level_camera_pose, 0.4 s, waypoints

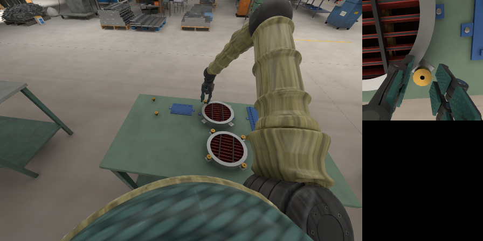R 196 701 825, 0 100 -1, -87 1 49, 35. Base. Camera 777, 0 76 65, 100 0 0
R549675456500600499413501549035 B500500500

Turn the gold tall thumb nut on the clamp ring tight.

R549676456501600499406500467035
